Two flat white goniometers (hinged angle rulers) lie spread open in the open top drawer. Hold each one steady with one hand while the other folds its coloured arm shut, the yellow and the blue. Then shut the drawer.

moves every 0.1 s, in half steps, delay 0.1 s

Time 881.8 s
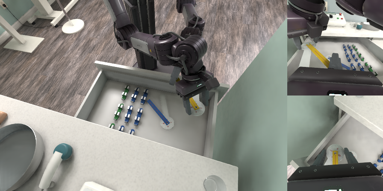C560 R534623300518590461410500456060e470605386 L515621327458530414410500544000e547618462

L538500515
L538500513
L539498509
L537498507
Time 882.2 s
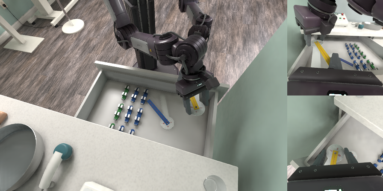C560 R534623300518590461410500456060e470605386 L523621330458530414410500544000e550618464

L531498504
L525500503
L518500502
L508498501
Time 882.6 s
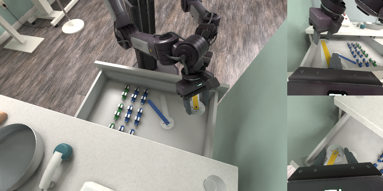C560 R534623300518590461410499456060e470605386 L531621331458530414410500544000e554618464

L504498501
hold
hold
hold
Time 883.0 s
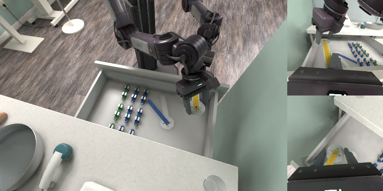C560 R534622300518590461410500456060e470605386 L532621330458530414410500544000e555618464

L495486507
L488470514
R500498500501500504500 L470462532
R498500498501500506500 L454460548
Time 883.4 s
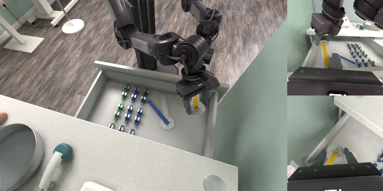C560 R534623300518590461410499456060e470605386 L530617332458530414410500544000e554618465

R497500494501500510500 L448468553
R497502490502500514500 L455478546
R493510481502502516500 L475488527
R492518471502502516500
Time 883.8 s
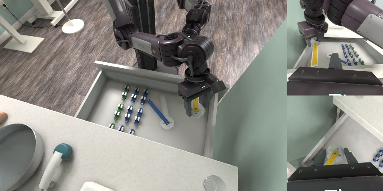C560 R533623298510592462410492457060e471603382 L520611343458530414410500544000e549619474

R491524461502502514500
R488532457502502512500
R484540452501504508500 L498498502
R485548447
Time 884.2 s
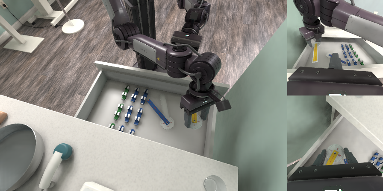C560 R531630289499593464411483458060e471596375 L520611343458530414410500544000e549619474

R486554451500502498500
R486558457497502492500
R489556465496502488500
R492552473496502486500
